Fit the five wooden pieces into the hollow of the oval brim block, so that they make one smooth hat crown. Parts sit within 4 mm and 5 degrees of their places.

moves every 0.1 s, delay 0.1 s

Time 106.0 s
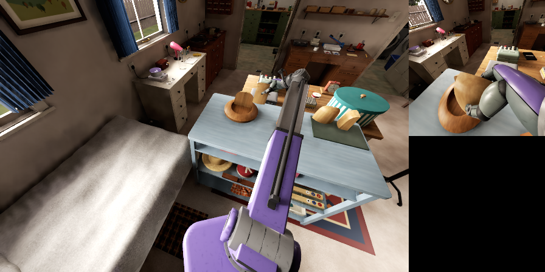C549 R593631458436576510527511596045t516516622i521575623m504576623r488575620l473574608e609596403 E488549

B531530500
B523523500
B516516500
B507508500
hold
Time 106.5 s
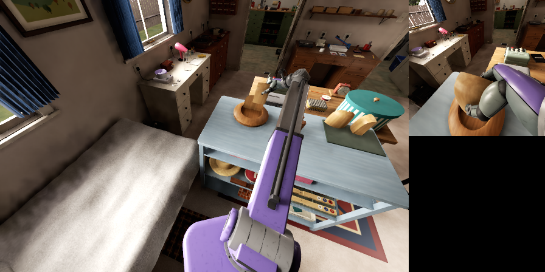C549 R593631457436576510528511596045t516516622i521575623m504576623r488575620l473574608e609596402 E488549

hold
hold
Rt501525494r500495499
hold
hold
R495497500500511500500
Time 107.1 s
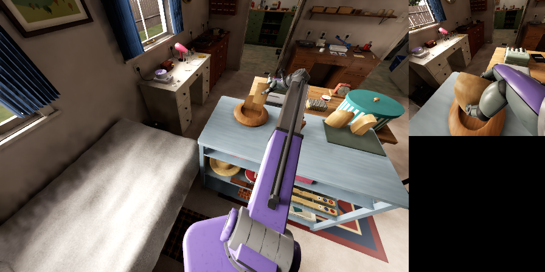C549 R593631458435576510527511596045t515515622i521575623m504576623r487575620l473574608e608596403 E488549

R491498501500521500500
R487504501501528500500
R485512502501531499500
R485516503500533499500
R484517504500533500500
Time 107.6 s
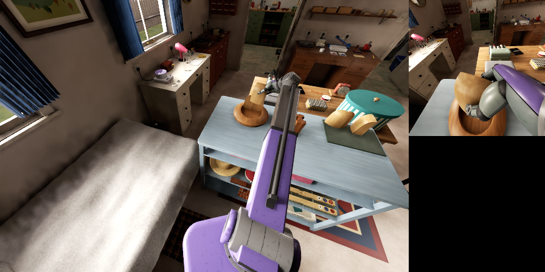C549 R588634460445576535563511577045t515515622i521575623m504576623r487575620l473574608e588600396 E488549

R485518504500533500500
R484518504500532499500
R484517504500532499500
R484517505501533499500
R484517505501533499500
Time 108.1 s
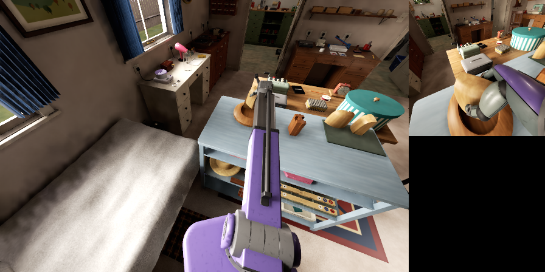C549 R582644463472576559595511530045t515515622i521575623m504576623r487575620l473574608e562609399 E488549

R484518506500533499500
R485518507500532499500
R487519509500529499500
R492517509500520499500
R498512508
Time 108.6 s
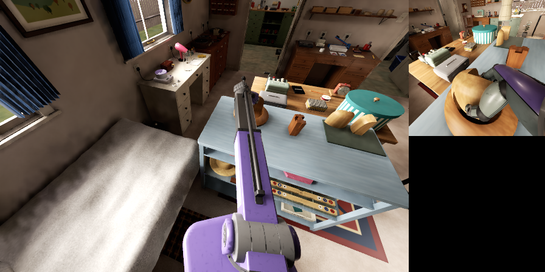C549 R577654468508576565597510478045t515515622i521575623m504576623r487575620l473574608e542617415 E488549

R501506504499503500500
hold
R500498499500500500500
hold
hold
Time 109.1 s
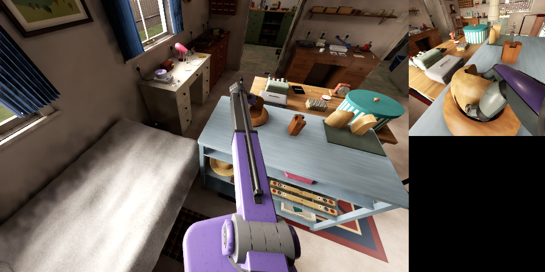C549 R577657469511576564596509473045t515515622i521575623m504576623r487575620l473574608e542619417 E488549

R500503500
R501508502501499500500
R501511502
R500511500
R499509499
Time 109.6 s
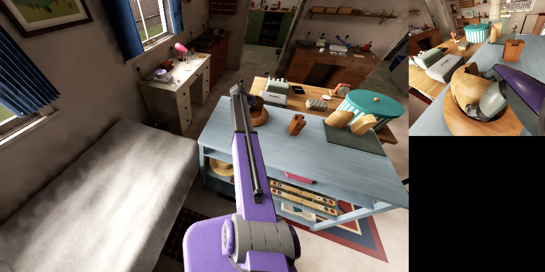C549 R577662470510575565596509474045t515515622i521575623m504576623r487575620l473574608e543623417 E488549

R498505500
R498502501
Rt500526494m501494499
R499499500
hold
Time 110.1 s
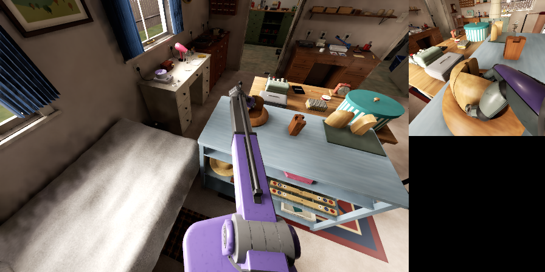C549 R577664471510575565596509474045t515515622i521575623m504576623r487575620l473574608e542625418 E488549

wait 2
R500499499t501513498i500491499m500497499r500498500
Rt500501500i500501500m499500500r499500500
Rt500499500m500501500r500501500l500501500
hold
Rt500499500i500501500m501501500r501501500l500502500
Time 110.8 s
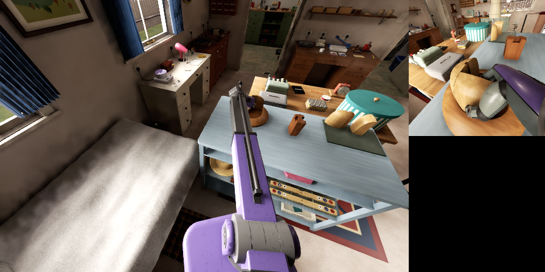C549 R577664471510575565596509474049t515513622i521577623m504577623r487576620l473575608e542625418 E488549

Rm500501500r500502500l500502500
Rt500495500i500505500m500505500r500505500l500505499
Rt500496500i500507500m500505500r500506500l500507499
Rt500499500i500505500l500506499
Rt500503500m500501500l499504499
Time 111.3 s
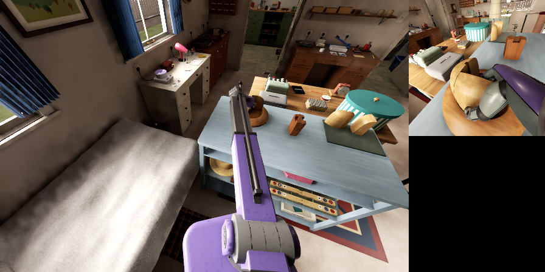C549 R577664471510575565596509474058t515509622i521582623m504582623r487582620l473581607e542625418 E488549

R499493497i500499500
R498481492
R498470488
R498465486
R498463487
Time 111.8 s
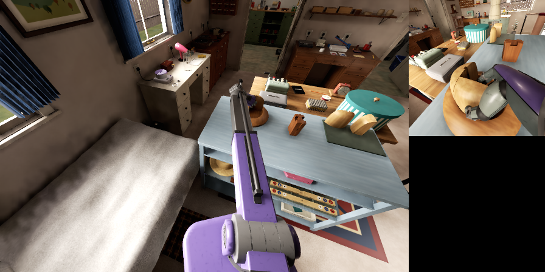C549 R576656468510575565596509474055t515512622i521582623m504582623r487583620l472584606e542616414 E488549

R497464486
R497465487
R497466487
R498475491
R499487495
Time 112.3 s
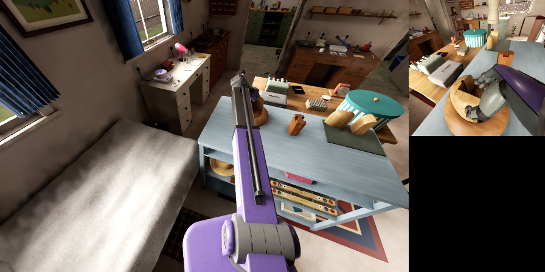C549 R575638462510575565596509474055t515512622i521582623m504582623r487583620l472584606e541602409 E488549

hold
hold
hold
R500499499
B499499500
B495494500
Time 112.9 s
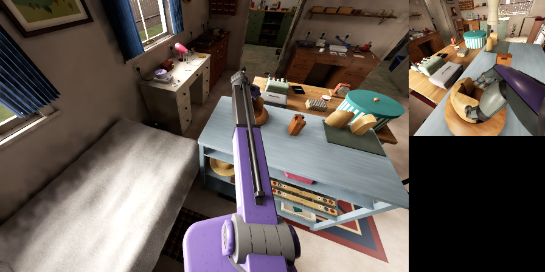C549 R575637461510575565596509474055t515512622i521582623m504582623r487583620l472584606e541602408 E488549

B488488500
B482481500
B476475500
B471469500
B465464500
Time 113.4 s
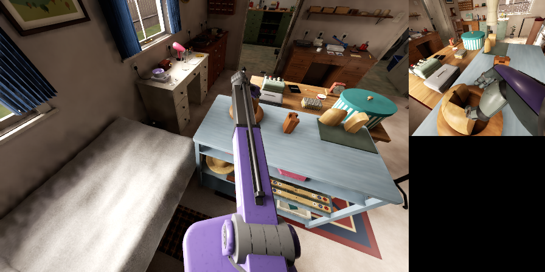C549 R575637461510575565596509474055t515512622i521582623m504582623r487583620l472584606e541602408 E488549

B462460500
B457455500
B455453500
B453450500
B451448500
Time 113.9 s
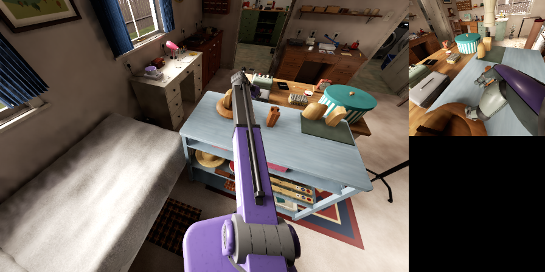C549 R575636461510575565596509474055t515512622i521582623m504582623r487583620l472584606e541602408 E488549

B450448500
B450448500
B452449500
B454451500
B455453500
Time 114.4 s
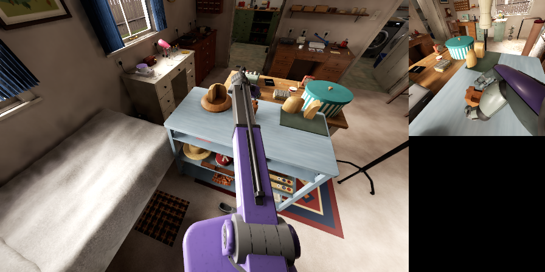C549 R575637461510575565596509474055t515512622i521582623m504582623r487583620l472584606e541602408 E488549

B458457500
B463461500
B467465500
R500499500 B473471500
B477476500
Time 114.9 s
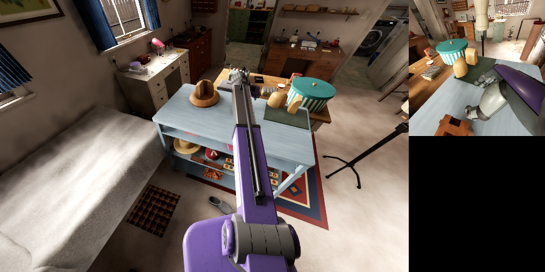C549 R575637461510575565596509474055t515512622i521582623m504582623r487583620l472584606e540602409 E488549

B483482500
B489488500
hold
B501494500
B503485500
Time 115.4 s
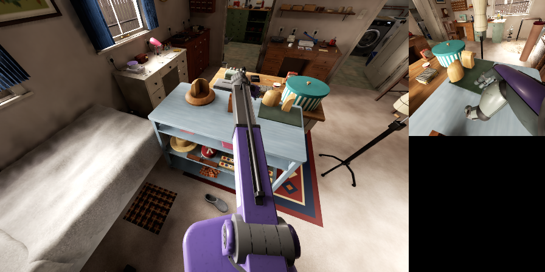C549 R575636461510575565596509474055t515512622i521582623m504582623r487583620l472584606e541602409 E488549

B505472500
B506461500
B508453501
B509446501
B511439500
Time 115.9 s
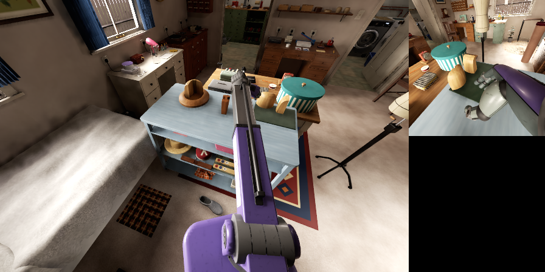C549 R575636461510575565596509474055t515512622i521582623m504582623r487583620l472584606e542602409 E488549

B511435500
B511433500
B511432500
B511435500
B511439501
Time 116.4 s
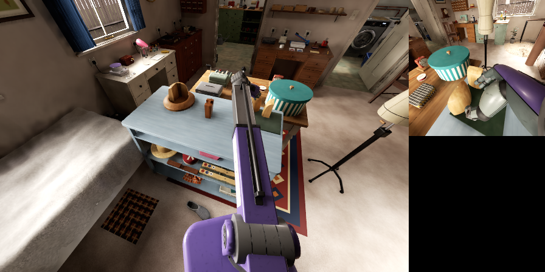C549 R575637461510575565596509474055t515512622i521582623m504582623r487583620l472584606e541602408 E488549

B510446500
B508454500
B506464500
B504474500
B502485500
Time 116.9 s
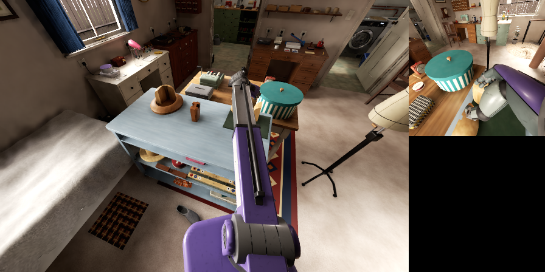C549 R575637461510575565596509474055t515512622i521582623m504582623r487583620l472584606e540602408 E488549

hold
hold
hold
hold
hold
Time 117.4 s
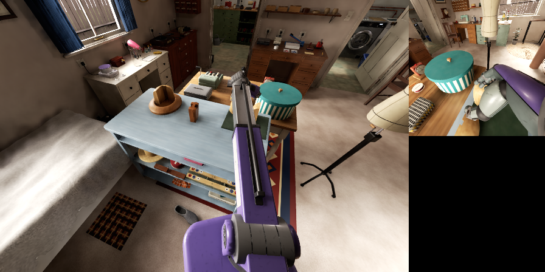C549 R575637461510575565596509474055t515512622i521582623m504582623r487583620l472584606e541602408 E488549

hold
R508502490t500498500i500503500m500503500r500503500l500503499
R517506480500501501500t500496500i500504500m500504500r500504500l500504499
R524509472500502501500
R527510470
R523509473500501501500
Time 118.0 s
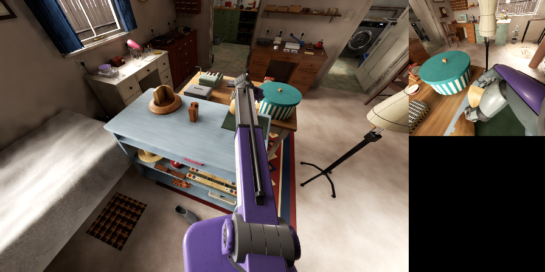C549 R582639453511575565596510473062t514509623i521586623m504586623r487586620l472587605e548605399 E488549

R518506479
R510503487499501500500
hold
hold
hold
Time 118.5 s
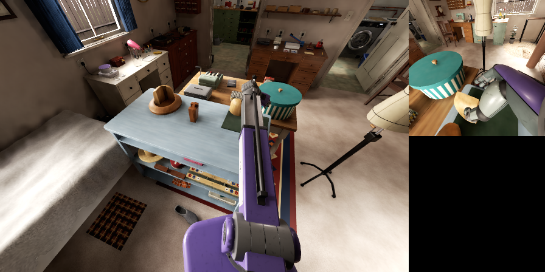C549 R588642446511576564595510472063t515508623i521586623m504586623r487587620l472588605e552606395 E488549

R501510504
R502521508
R502526510
R502526509
R502524508
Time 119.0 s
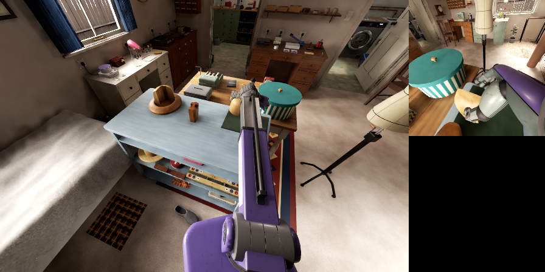C549 R589650449511576564595510471063t515508623i521586623m504586623r487587620l472588605e552614398 E488549

R502525508
R501524508
R501525508
R502523508
R502522507
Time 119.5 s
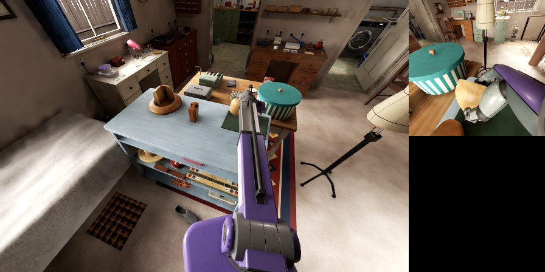C549 R589664454511576564595510471063t515508623i521586623m504586623r487587620l472588605e553626403 E488549

R501513505
hold
hold
hold
Rt500506500m500497500r500497500l500497501
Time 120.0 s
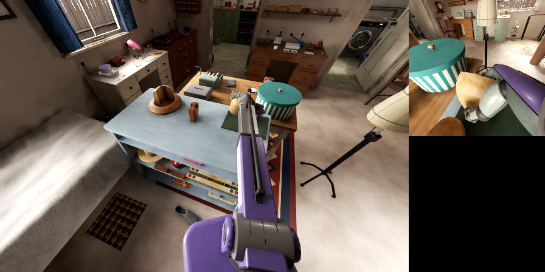C549 R590668456511576564595510472063t515508623i521586623m504586623r487587620l472588605e553629404 E488549

Rt500507500i500498500m500495500r500496500l500495501
Rm500495500r500496500
Rm500495500r500495500l500497501
Rt500500499i500498500m500495500r500495500l500501500
Rt500500499i500498500m500495500r500495500l500501500
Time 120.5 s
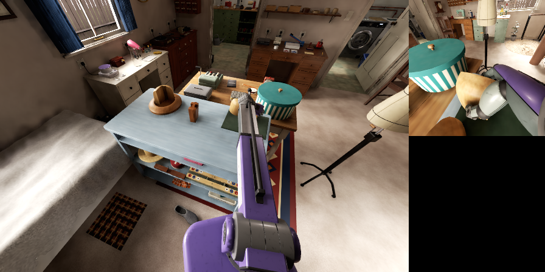C549 R590668456511576564595510471052t515515622i521584623m504580623r487580620l472583606e553629404 E488549

Rt500497500i500498500m500501500r500495500l500497501
Ri500498500m500501500r500495500
Rr500500499l500495501
Ri500498500l500495501
Rr500501500l500495501
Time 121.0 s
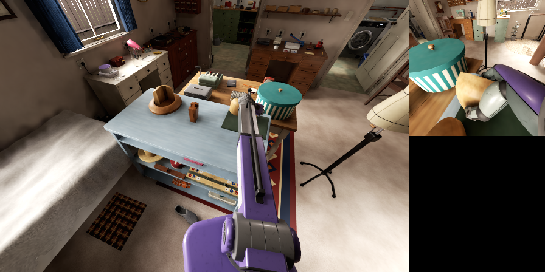C549 R590668456511576564595510472053t515512622i521580623m504580623r487578619l472577607e553629404 E488549

Ri500498500l500495501
Rl500495500
Rl500496500
Ri500498500l500501500
hold
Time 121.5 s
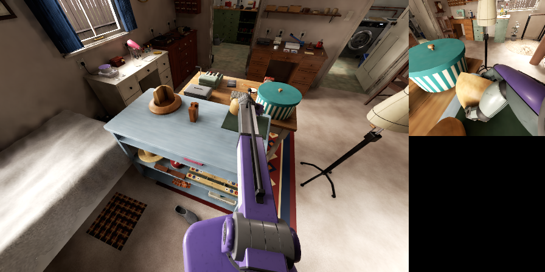C549 R590668456511576564595510472053t515512622i521579623m504580623r487578620l472572608e553629404 E488549

hold
Ri500498500
Ri500494500
Ri500492500
Rt500508499i500494499m500498499r500499500
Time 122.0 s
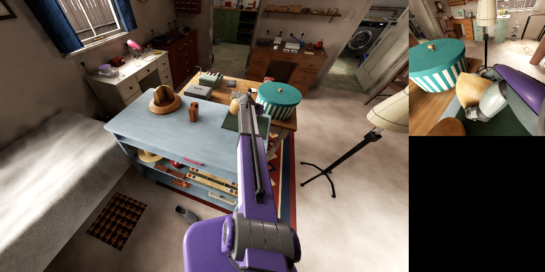C549 R590668456511576564595510471051t515511622i521575623m504580623r487578620l472575608e553629404 E488549

Rt501518497i500491499m500495499r500498500
Rt502527494i500487498m500493499r500496499
Rt502526494i499484497m500494499
R501494499t502526494i499481497m500493499r500496499
R501484499
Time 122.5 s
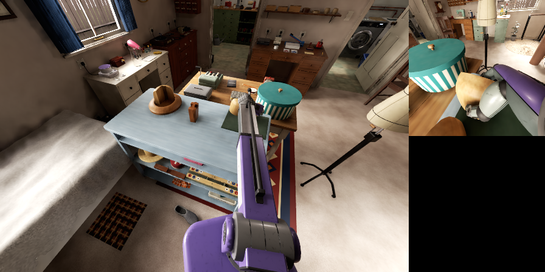C549 R590668456511576564595510471046t515515622i521576623m504577623r487576619l472575608e553628404 E488549

R500476499
R500473499
R500479499
R500489498
R500496499
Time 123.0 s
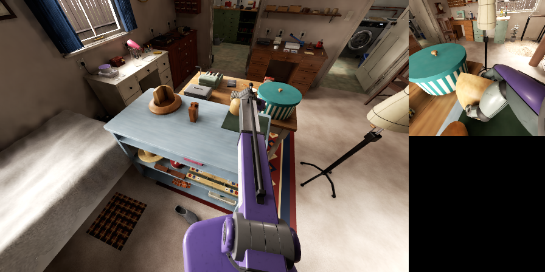C549 R590659456511576564595510471046t514515622i521575623m504576623r487576619l472575608e553620404 E488549

hold
hold
R491492489501492500500
R482487478500483500500
R474489469500475500500
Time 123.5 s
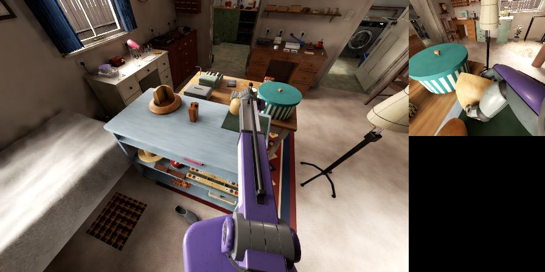C549 R585656451501576565599510487046t514515622i521575623m504576623r487576619l472575608e552618397 E488549

R470496468500472500500
R468500469500470500500t503527493
R467501470500470500500
R466502473500470500500
R465502475500470500500
